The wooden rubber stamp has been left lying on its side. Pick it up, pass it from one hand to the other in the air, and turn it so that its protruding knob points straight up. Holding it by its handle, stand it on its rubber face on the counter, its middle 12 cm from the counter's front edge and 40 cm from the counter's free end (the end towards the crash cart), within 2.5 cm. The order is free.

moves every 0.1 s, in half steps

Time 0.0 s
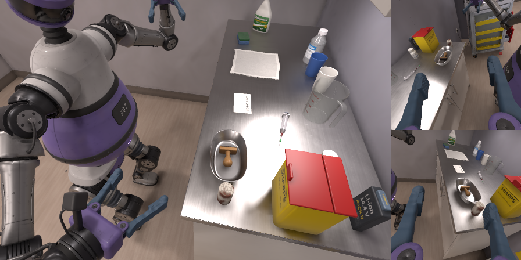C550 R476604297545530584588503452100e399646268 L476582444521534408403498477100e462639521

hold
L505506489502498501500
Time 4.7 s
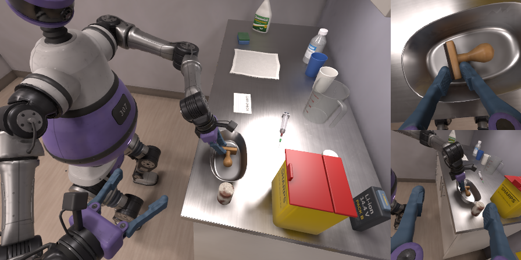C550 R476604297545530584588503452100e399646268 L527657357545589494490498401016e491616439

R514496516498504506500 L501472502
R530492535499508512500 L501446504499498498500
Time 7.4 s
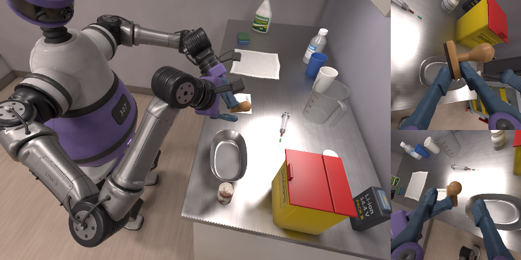C550 R529600354567560544488567427062e452620286 L532617370553563443513428432016e494619471

R533530524
R543540531
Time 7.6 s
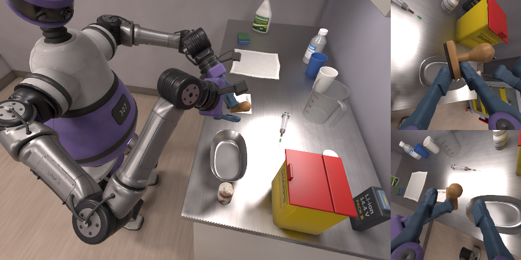C550 R531602356567560544488567427062e453621288 L532617369553563443513428432016e494619471

R545540533
R535530524
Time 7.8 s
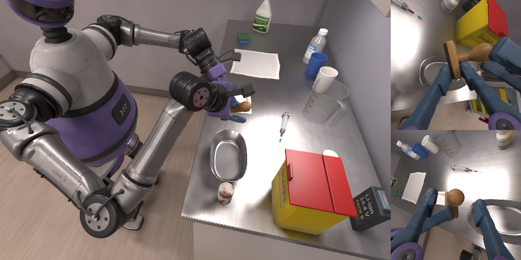C550 R538608360566560544488567427062e455623291 L532617369553563443513428432016e494619471

R521520514
R510510507
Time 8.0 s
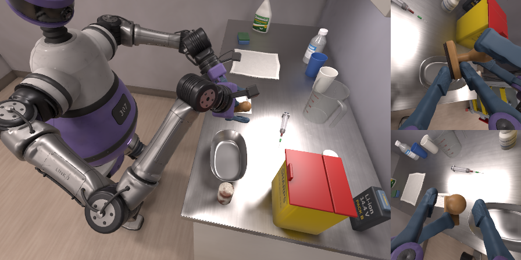C550 R540610362567560544488567427062e456624293 L532617369553563443513428432016e494619471

hold
hold
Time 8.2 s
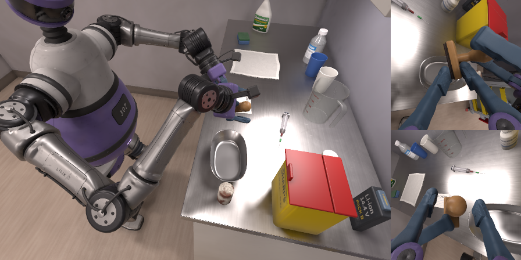C550 R541610363567560544488567427062e456624294 L532617369553563443513428432016e494619471

R500500500500500500460
R500500500500500500460
R500500500500500500460
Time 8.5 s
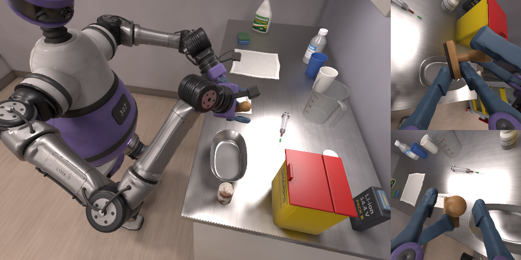C550 R541610362567560544488567427062e456624294 L532617369553563443513428432016e494619471

R500500500500500500460
R500500500500500500465
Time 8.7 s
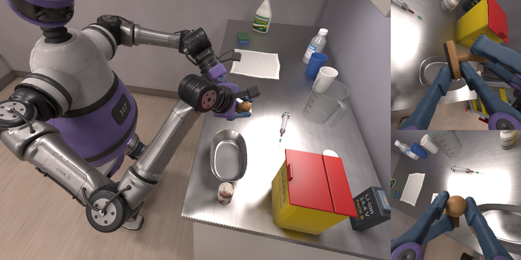C550 R541610363567560544488567427025e456624294 L532617369553563443513428432016e494619471

hold
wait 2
L500500500500500500519
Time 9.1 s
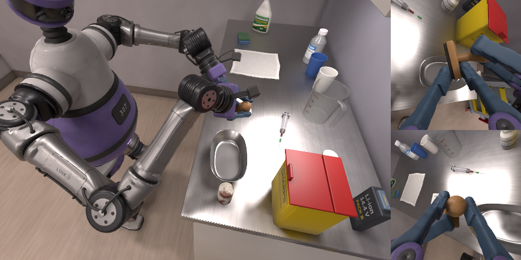C550 R541610363567560544488567427024e456624294 L532617369553563443513428432016e494619471

hold
hold
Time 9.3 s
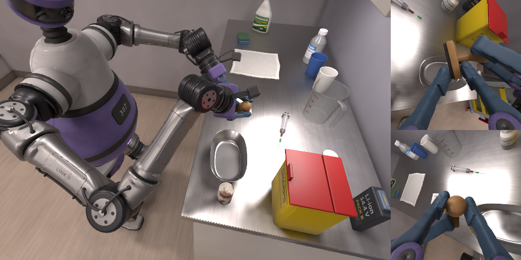C550 R541611362567560544488567427024e456624294 L532617369553563443513428432028e494619471

hold
hold
hold
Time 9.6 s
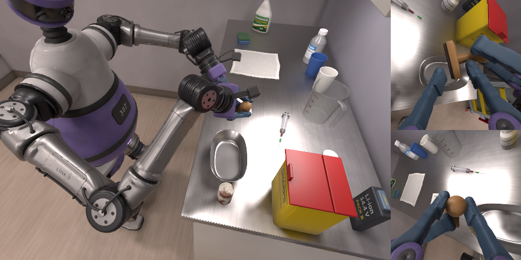C550 R541611363567560544488567427024e456624294 L532617369553563443513428432035e494619471

L493492509
L483478524
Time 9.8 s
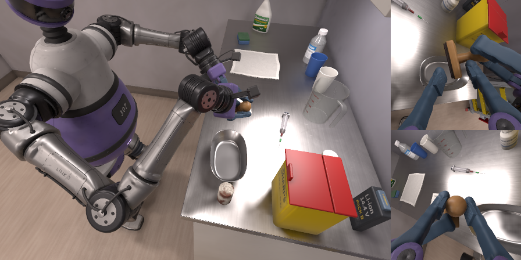C550 R541611363567560544488567427024e456624294 L532617370553563443513428432035e494619472

R498498499 L477466545
L475462566
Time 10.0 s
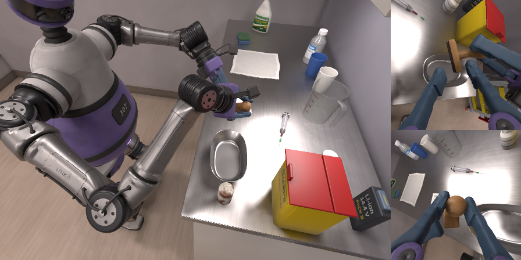C550 R541610362567560544488567427024e456624293 L529612375553563443513428432035e494618476

R503506505498498499500 L477464581501500502500
R511516513493498496500 L483468589
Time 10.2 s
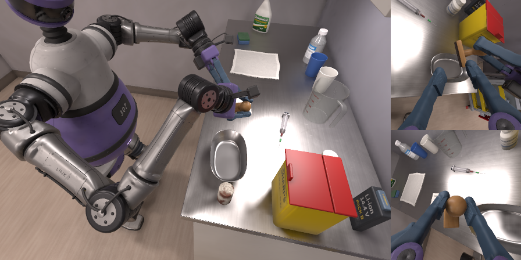C550 R541610362567560544488567426024e457624294 L527609381553563443513428432035e493617482

R511526528485496494500 L493474593
R507534543478492490500 L498480597502500501500
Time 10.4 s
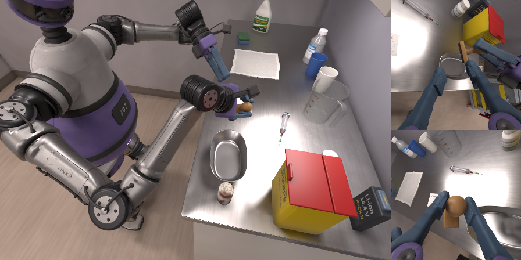C550 R542614365567561542491563423024e458624295 L525605394552563443514428432035e491616491

R505540549472490488500 L503486594
R503540549470490488500 L505490587
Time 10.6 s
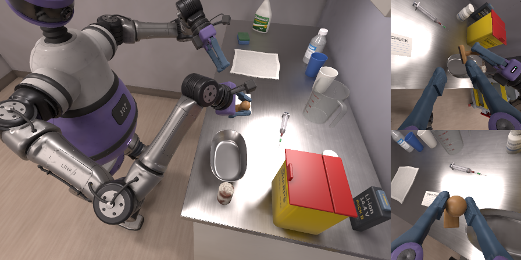C550 R543618371569562538497554416024e459624298 L525604404553564444514428432035e488616499

R502538546468490487500 L507492571
R500538546468488489500 L506496552
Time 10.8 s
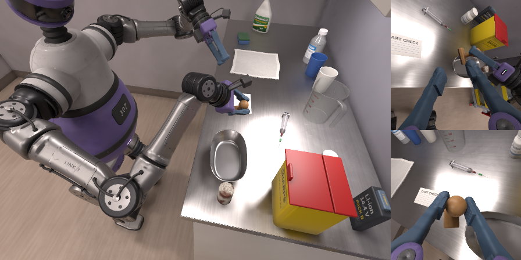C550 R543622376570563533503544410024e461624301 L526603413552564444514428432035e484616506

R498538543468488489500 L504500530
R498540543468488489500 L501500513
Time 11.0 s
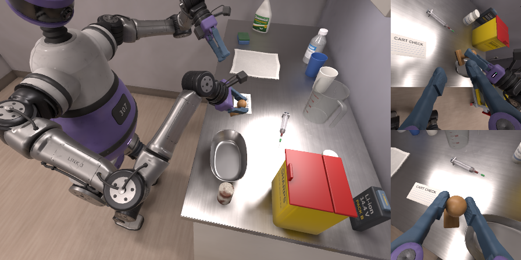C550 R543627381572564528509532406024e463623305 L527602416552564444514428432035e482616509

R498544545468488489500
R498548545467488491500
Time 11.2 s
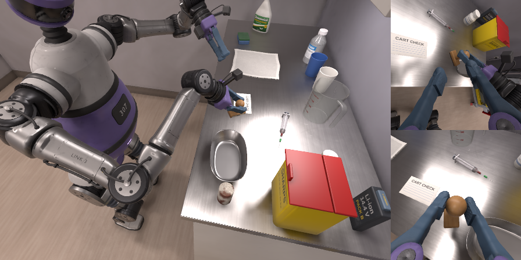C550 R543632386573564523514519403024e464623308 L527602417552564444514428431035e482616509

R499558539469490491500
R500568531475492493500
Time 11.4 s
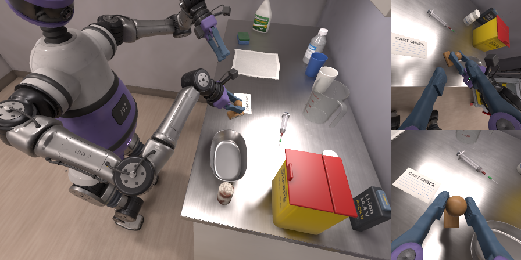C550 R543638391574564518518507402024e465624312 L527602417552564444514429431035e482616509

R499564518485494496500
R498548506
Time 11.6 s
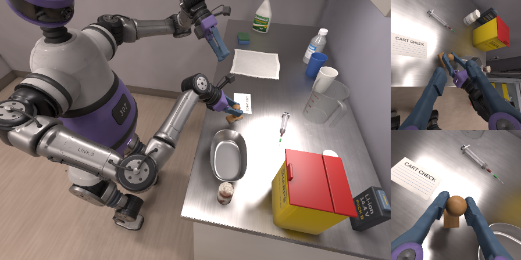C550 R543644393575564516520501402024e465626314 L527603417552564444514429431035e482616509

R498532501
R500522500
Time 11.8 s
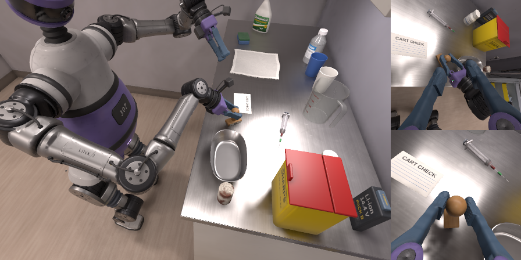C550 R543649393575564516521500402024e465628314 L527602417552564444514429431035e482616509

R500514500
hold
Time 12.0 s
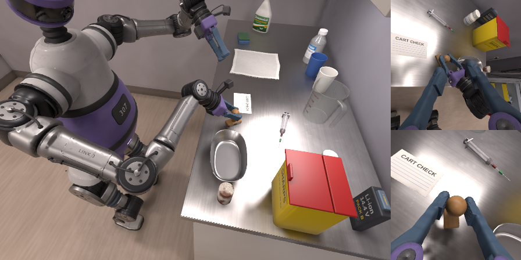C550 R543650393575564516521500402024e465628314 L527602417552564444514429431035e482616509

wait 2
L502500501
hold
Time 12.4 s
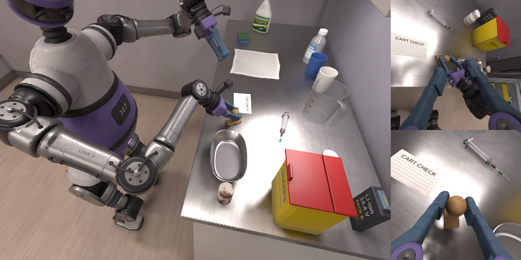C550 R543650393575564516521500402024e465629314 L527602417552564444514429431035e482616509

L502500501
L502500501
hold
L502500501
hold
R500506500499500502538
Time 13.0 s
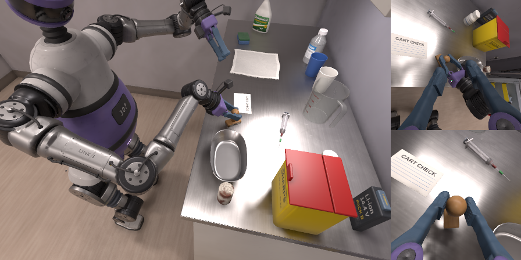C550 R543650393575564516521500402024e465629314 L527602417552564444514429431035e482616509

hold
hold
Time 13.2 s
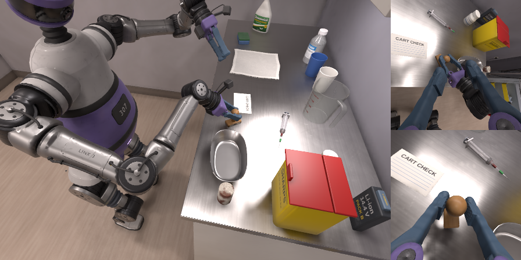C550 R543651393575564516521499402032e465629314 L527602417552564444514429431035e482616509

R500502500
hold
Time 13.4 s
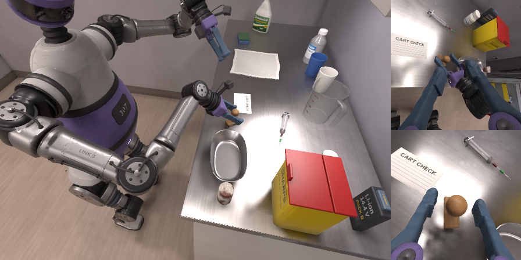C550 R543651393575564516521499402062e465629314 L527602417552564444514429431035e482616509

hold
R498498499
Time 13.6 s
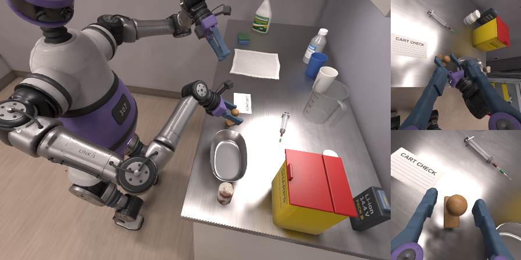C550 R543651393575564516521499402062e465629314 L527602417552564444514429431035e482616509

R487484496
R471466494
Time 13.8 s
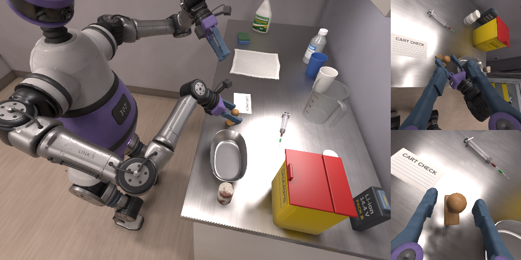C550 R541648393575564516521500402062e464628314 L527602417552564444514429431035e482616509

R457446490
R451432488
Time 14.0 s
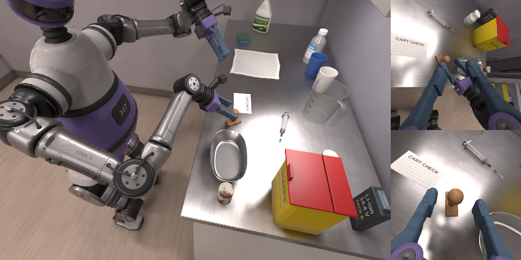C550 R535642392575564516521500402062e464627311 L527602417552564444514429431035e482616509

R451426488
R455428490
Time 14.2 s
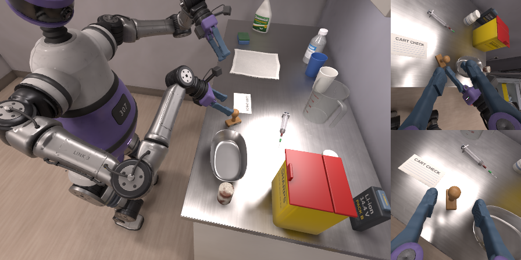C550 R530634390575564516521500402062e464623309 L527602417552564444514428431035e482616509

R467442493
R478460496
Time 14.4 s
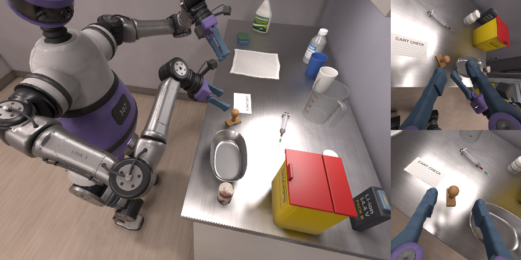C550 R527628390575564516521500402062e465620308 L527602417552564444514428431035e482616509

R490480497
hold
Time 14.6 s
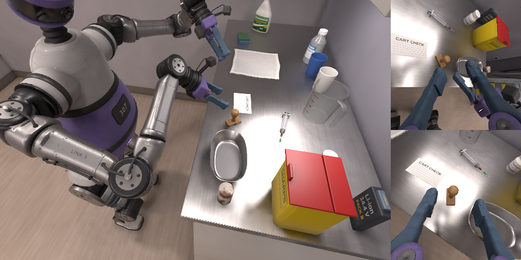C550 R526626389575564516521500402062e465619308 L527602417552564444514429431035e482616509

hold
hold
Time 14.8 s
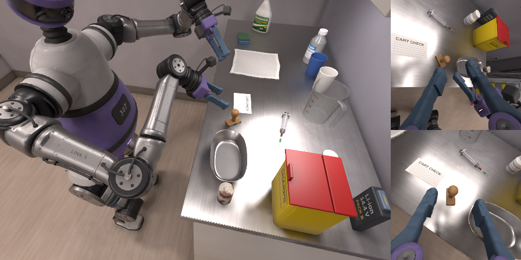C550 R526626389575564516521500402062e465619308 L527602417552564444514429431035e482616509

hold
hold
